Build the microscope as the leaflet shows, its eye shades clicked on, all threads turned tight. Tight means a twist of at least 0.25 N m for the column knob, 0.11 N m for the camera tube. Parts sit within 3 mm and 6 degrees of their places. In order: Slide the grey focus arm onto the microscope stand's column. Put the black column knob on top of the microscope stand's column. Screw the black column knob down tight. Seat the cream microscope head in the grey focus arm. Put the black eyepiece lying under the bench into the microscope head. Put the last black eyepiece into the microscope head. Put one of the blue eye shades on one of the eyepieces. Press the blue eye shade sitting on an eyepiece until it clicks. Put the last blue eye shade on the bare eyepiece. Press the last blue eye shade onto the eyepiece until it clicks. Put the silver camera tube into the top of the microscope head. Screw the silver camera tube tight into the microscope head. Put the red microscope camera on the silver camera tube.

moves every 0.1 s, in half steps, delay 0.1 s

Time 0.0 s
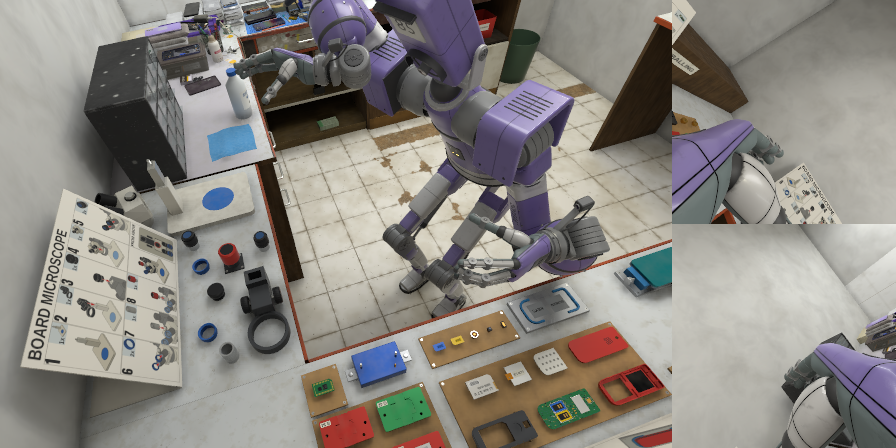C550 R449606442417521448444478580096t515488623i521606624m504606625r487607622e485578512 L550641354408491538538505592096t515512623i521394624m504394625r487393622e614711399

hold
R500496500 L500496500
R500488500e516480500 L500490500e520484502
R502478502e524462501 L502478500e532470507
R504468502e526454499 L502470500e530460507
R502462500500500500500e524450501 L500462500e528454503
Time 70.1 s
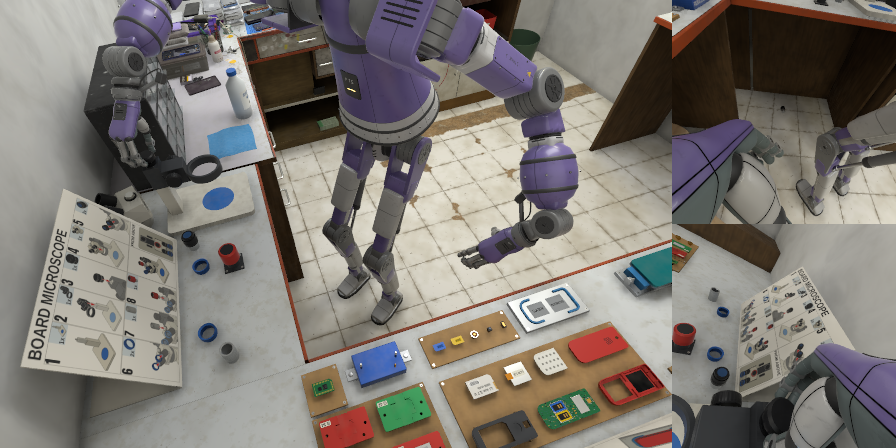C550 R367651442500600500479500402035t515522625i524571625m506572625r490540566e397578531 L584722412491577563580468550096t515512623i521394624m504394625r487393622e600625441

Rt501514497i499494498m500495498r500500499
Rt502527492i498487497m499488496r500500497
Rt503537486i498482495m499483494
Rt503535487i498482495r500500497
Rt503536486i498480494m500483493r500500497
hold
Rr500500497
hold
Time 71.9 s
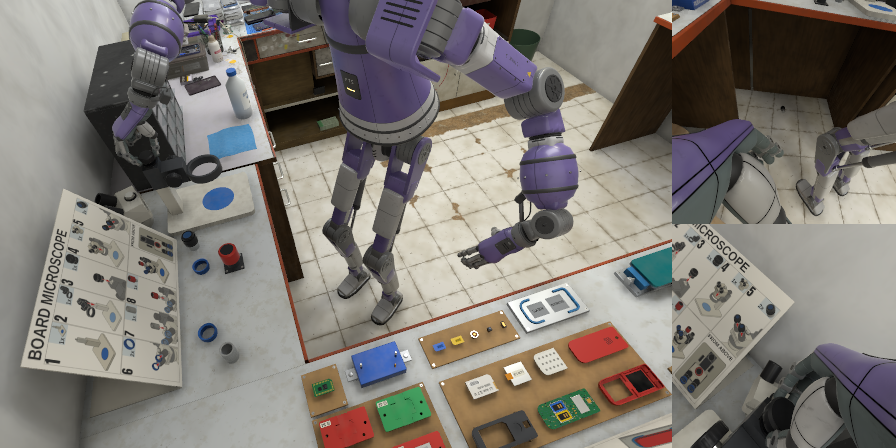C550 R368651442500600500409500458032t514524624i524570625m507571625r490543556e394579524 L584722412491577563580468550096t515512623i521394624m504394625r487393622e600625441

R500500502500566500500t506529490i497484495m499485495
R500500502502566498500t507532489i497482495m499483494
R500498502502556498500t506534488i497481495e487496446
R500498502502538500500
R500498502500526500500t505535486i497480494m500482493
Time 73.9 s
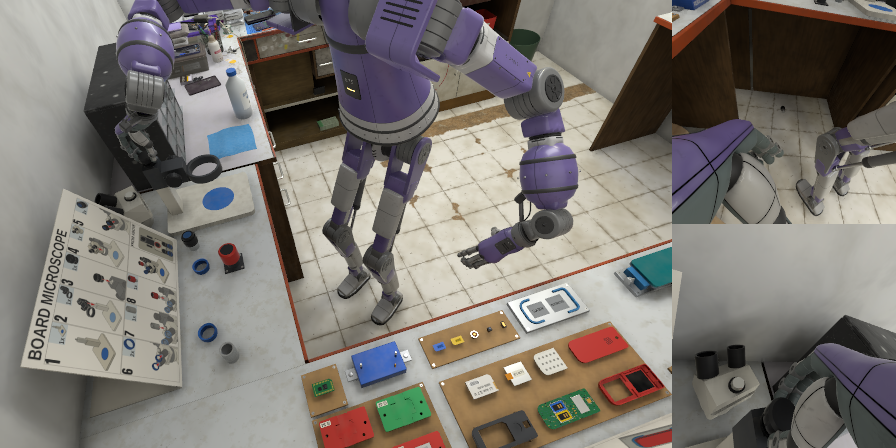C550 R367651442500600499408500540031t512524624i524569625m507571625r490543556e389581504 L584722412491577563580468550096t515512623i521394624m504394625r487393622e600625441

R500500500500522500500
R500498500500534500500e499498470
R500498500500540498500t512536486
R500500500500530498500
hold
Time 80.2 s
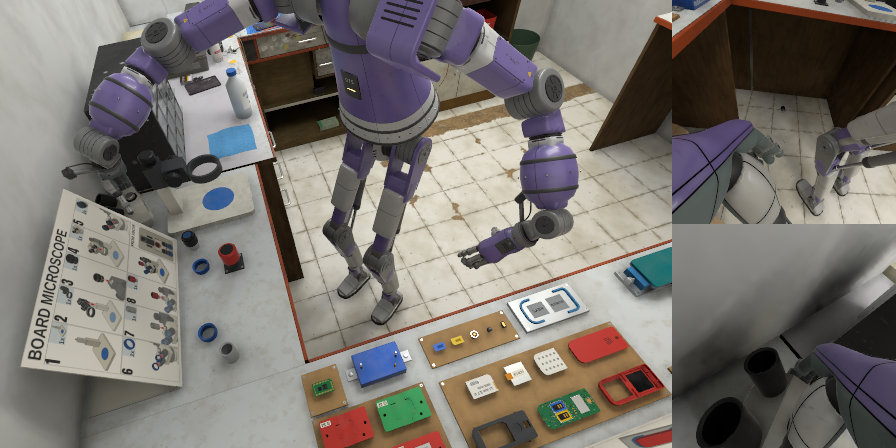C550 R341683433512596475441527576096t515489623i521600626m503601625r487600621e394600479 L584722412491577563580468550096t515512623i521394624m504394625r487393622e600625441

Rt502561498i500465499
hold
Rt503562498
R500500498
R502488498
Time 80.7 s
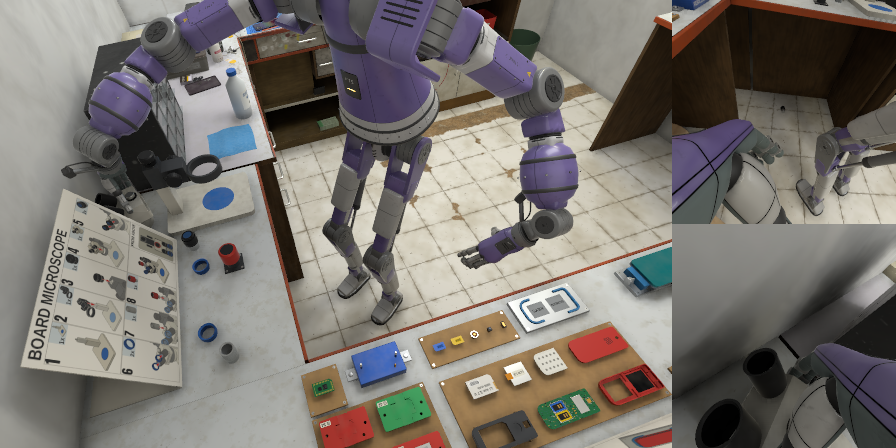C550 R340683434512596475441527576096t515489623i521599625m504600625r488599622e394600480 L584722412491577563580468550096t515512623i521394624m504394625r487393622e600625441

R502474496
R500462498
R502472502t503544492i499473497m500487499r500494500
R502490500t504538480i499460489m500472496r500496500
Rt503521486i499465491
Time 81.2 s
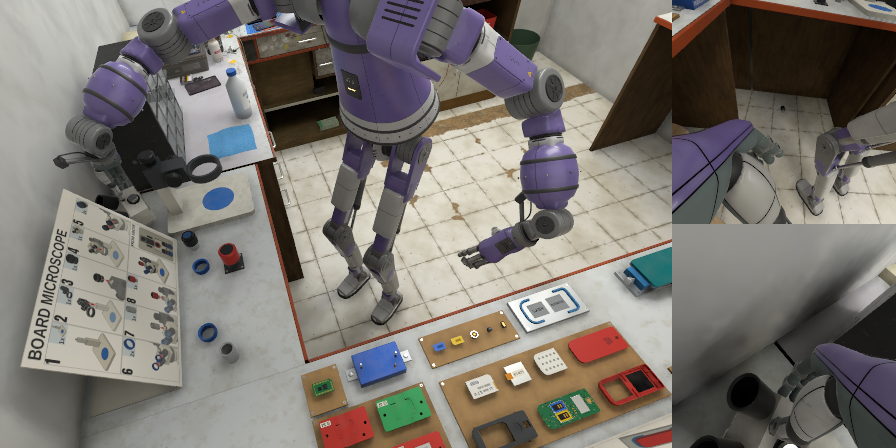C550 R340675434512596474441527576014t517544622i521572626m505575624r488590622e392596483 L584722412491577563580468550096t515512623i521394624m504394625r487393622e600625441

Rt501505495i499476494m500482498r500498500
Rt499490504i498491498m500494500
R498500498500500500500t499484506i499499500m500499501r499500499
Rt499482507i500502501m500501501
Rt499491504i500499501m500499501
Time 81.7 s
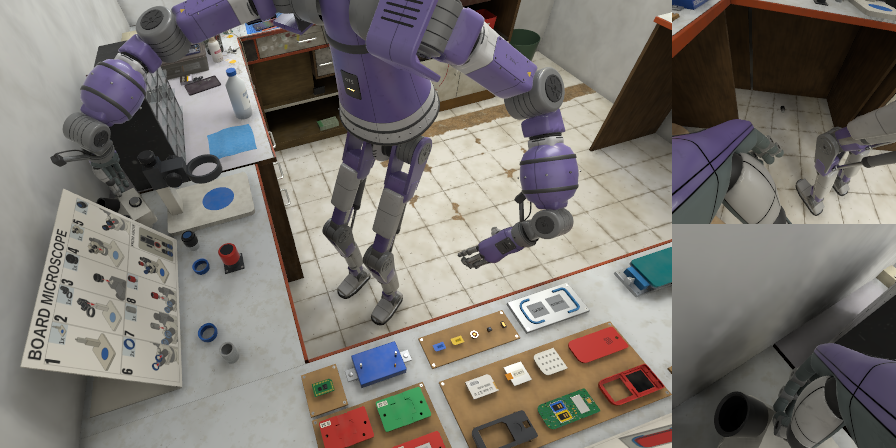C550 R339674434511596475441527577009t516536622i521558624m504561624r487588622e392595483 L584722412491577563580468550096t515512623i521394624m504394625r487393622e600625441

Rr500499500
R502502500
Rt500503499i500497499m500497499
Rr500499500
Rr500499500
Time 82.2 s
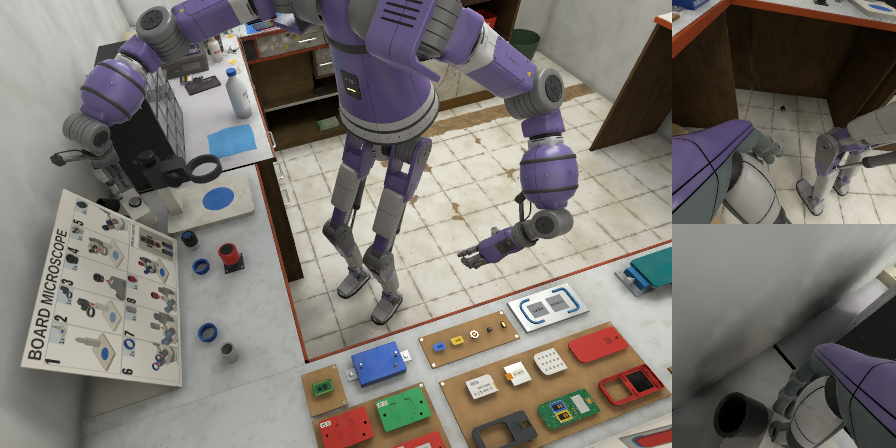C550 R339674434511596475441527576007t516535623i521555624m505559624r487587622e392595483 L584722412491577563580468550096t515512623i521394624m504394625r487393622e600625441

Rt500499501i500501501m500501501r501500500
Rt499482503i501519503m499517503r500509500
Rt499457500i501542501m499541501r500521497
Rt500448494i501551495m500549496r500525495
Ri500540492m500538493r500520495
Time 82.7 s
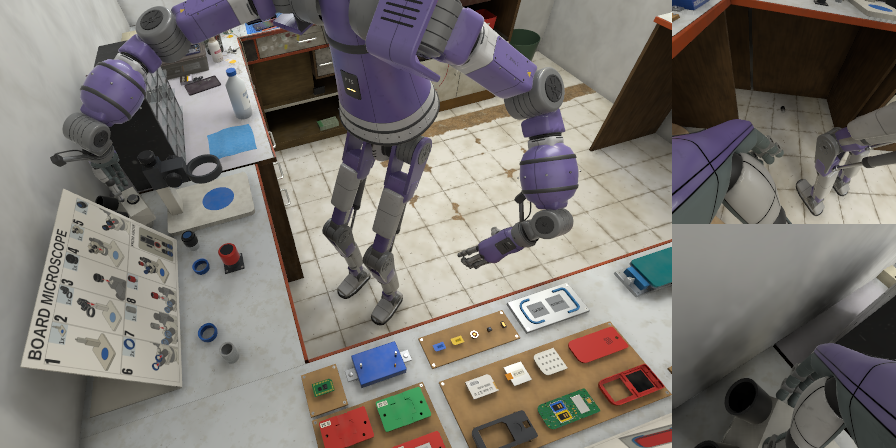C550 R340674434511596475441527576081t515499624i522593626m504595626r488606619e392595483 L584722412491577563580468550096t515512623i521394624m504394625r487393622e600625441

Rt500480493i499526490m501524492r500510497
Rt500493497i499510496m500510496
Ri499502499m500503499
Ri500498501m500498501
hold
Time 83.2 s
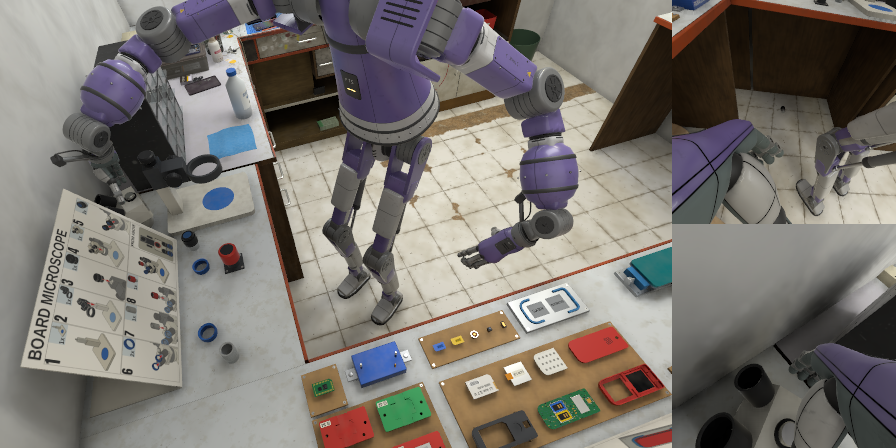C550 R340674434511596475441527576096t515479618i521616618m504616620r488616616e392595483 L584722412491577563580468550096t515512623i521394624m504394625r487393622e600625441

hold
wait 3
R500500502500500498500
hold
hold
R504508494504498506500m500499500r500499501
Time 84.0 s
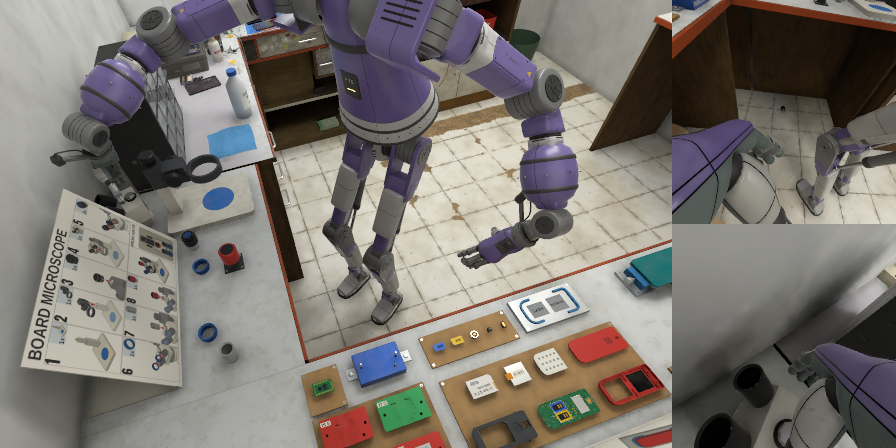C550 R340674434512596475442527576096t515479618i521615619m504615620r488616616e392595483 L584722412491577563580468550096t515512623i521394624m504394625r487393622e600625441

R510514488510496514500t500502501i500499500
R512514486516494520500t500509504i500495502m500497501
R510512488518492522500t500502501i500499500m500499500
R506522492514494516500t500509503i500496502m500498501
R502532498t500515504i500492503m500496501
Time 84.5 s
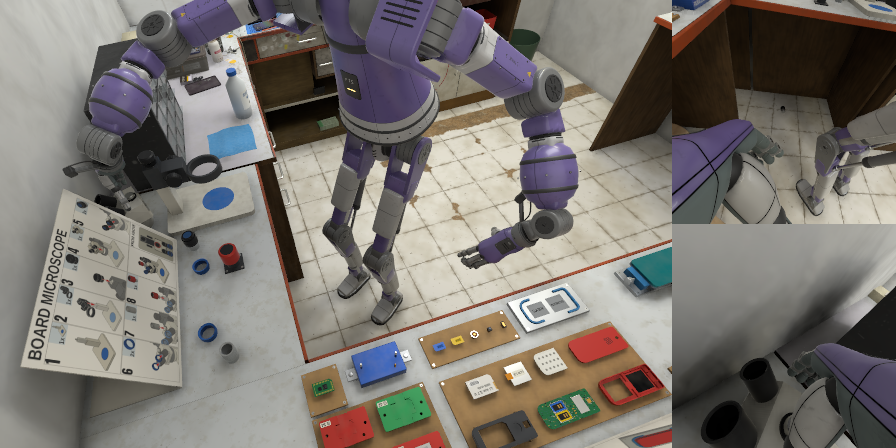C550 R341678432498599486435510575096t515483620i521612619m504613621r488615617e394598479 L584722412491577563580468550096t515512623i521394624m504394625r487393622e600625441

R500532500t500519504i500490504m500494502
R500524500t500494498i500504498m500502500
R500514500t500484495i500508497
Rt500482494i500508497
Rt500492497
